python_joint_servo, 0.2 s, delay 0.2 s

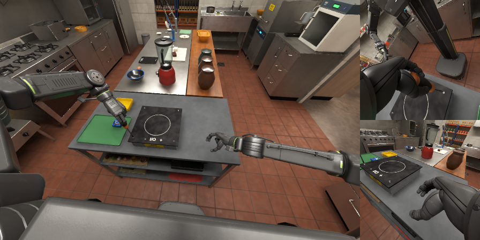R joints 68 63 -106 122 27 -24 88, 418 -116 173, -13 51 -85, 97 25 1, 44, tips 12 11 104, 20 67 105, 5 68 105, -8 34 55, -18 33 50. L joints 105 57 -128 80 139 -81 -117, 457 332 259, 0 0 -100, 55 83 0, 24, tips 13 -19 104, 19 -55 105, 6 -58 105, -9 -36 47, -18 -35 43. Torso joints 916. Base. Head 6 52. Camera 129 8 720, 62 6 -78, 10 -99 0
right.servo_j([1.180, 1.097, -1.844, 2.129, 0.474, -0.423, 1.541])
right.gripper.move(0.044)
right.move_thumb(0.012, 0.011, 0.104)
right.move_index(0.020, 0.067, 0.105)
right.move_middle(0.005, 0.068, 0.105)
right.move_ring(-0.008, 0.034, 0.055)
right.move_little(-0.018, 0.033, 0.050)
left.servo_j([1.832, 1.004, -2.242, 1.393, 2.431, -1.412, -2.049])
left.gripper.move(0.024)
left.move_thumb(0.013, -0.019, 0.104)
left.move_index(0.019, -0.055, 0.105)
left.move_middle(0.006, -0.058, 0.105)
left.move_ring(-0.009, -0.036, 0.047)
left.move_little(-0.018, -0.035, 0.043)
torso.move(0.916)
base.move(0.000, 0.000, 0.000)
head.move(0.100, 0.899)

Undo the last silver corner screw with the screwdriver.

right.move_index(0.020, 0.068, 0.105)
right.move_middle(0.005, 0.067, 0.105)
left.servo_j([1.834, 1.004, -2.243, 1.389, 2.421, -1.411, -2.049])
left.gripper.move(0.009)
left.move_thumb(0.014, -0.039, 0.099)
left.move_index(0.018, -0.047, 0.103)
left.move_middle(0.005, -0.046, 0.100)
left.move_ring(-0.009, -0.035, 0.047)
